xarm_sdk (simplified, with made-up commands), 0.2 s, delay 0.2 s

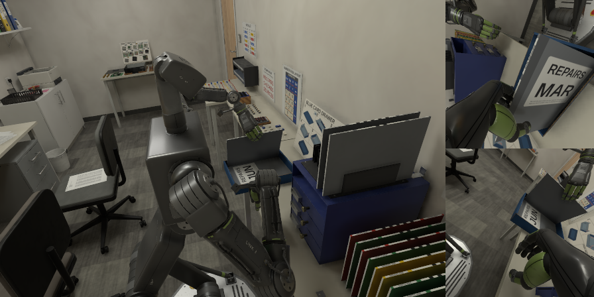R 261 37 113, 0 1 -100, 4 100 1, 32, tips 15 23 124, 21 70 126, 4 71 125, -13 71 122, -27 73 109. L 375 427 202, 52 23 -83, 8 95 31, 35, tips 15 -22 124, 21 -72 125, 4 -71 126, -12 -71 122, -28 -73 109. Base. Camera 59 -716 834, 11 86 -50, 98 -19 -10
right.set_servo_cartesian([260.8, 37.4, 112.9, 179.5, -0.2, 177.9])
right.set_gripper_position(286)
right.move_thumb(15.0, 23.2, 124.4)
right.move_index(20.7, 70.4, 125.5)
right.move_middle(4.0, 70.7, 125.1)
right.move_ring(-12.6, 71.3, 121.6)
right.move_little(-27.4, 73.2, 109.1)
left.set_servo_cartesian([375.0, 426.7, 201.6, 159.4, 28.1, 165.0])
left.set_gripper_position(312)
left.move_thumb(15.5, -21.6, 124.4)
left.move_index(20.9, -72.3, 125.4)
left.move_middle(4.2, -71.4, 125.6)
left.move_ring(-12.5, -71.3, 121.5)
left.move_little(-27.5, -73.1, 109.3)
base.move(0.0, 0.0, 0.0)

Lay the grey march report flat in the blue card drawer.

right.set_gripper_position(284)
right.move_middle(4.0, 71.0, 125.2)
right.move_little(-27.3, 73.1, 109.0)
left.set_servo_cartesian([375.5, 423.0, 200.2, 160.0, 29.8, 166.8])
left.set_gripper_position(313)
left.move_index(21.0, -71.6, 125.2)
left.move_middle(4.2, -71.7, 125.2)
left.move_ring(-12.4, -72.3, 121.5)
left.move_little(-27.4, -74.1, 109.4)
